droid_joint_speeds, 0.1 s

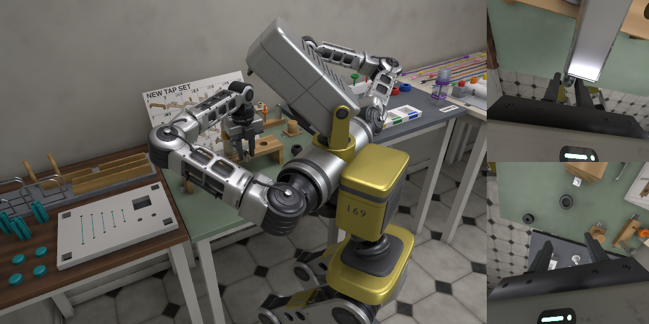R joints 151 80 -124 116 -70 109 122, 322 -367 983, 0 0 -100, 100 7 0, 61. L joints 109 14 -87 105 110 -93 -116, 335 -15 948, 0 0 -100, -47 -88 0, 28. Torso joints 284. Base. Camera -253 674 1535, 54 -62 -56, -78 -61 -8

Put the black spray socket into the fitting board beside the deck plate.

[-0.42, 0.05, -0.16, 0.46, -0.31, -0.57, -0.45, 0.44, 0.24, 0.10, 0.14, -0.11, 0.27, -0.19, 0.02, 0.75, -0.001, 0.000, 0.000, 0.00]
